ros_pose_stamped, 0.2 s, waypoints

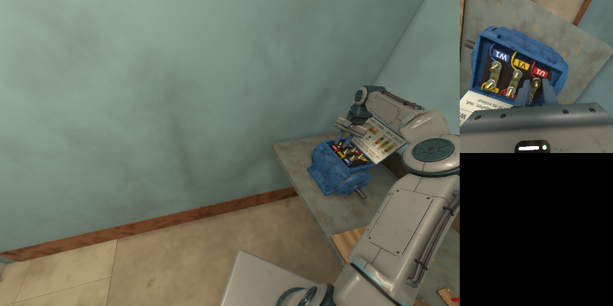R 713 -52 209, 0 0 -100, 41 91 0, 22. Base. Camera -2 180 749, 64 26 -73, 38 -92 0
pose: {position: {x: 0.7130, y: -0.0520, z: 0.2087}, orientation: {x: 0.209, y: 0.978, z: -0.001, w: 0.001}}
gripper: {position: 0.0223}
base: {forward: 0.0000, left: 0.0000, turn_left: 0.000}

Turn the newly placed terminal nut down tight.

pose: {position: {x: 0.7129, y: -0.0514, z: 0.2086}, orientation: {x: 0.044, y: 0.999, z: -0.001, w: 0.001}}
gripper: {position: 0.0003}
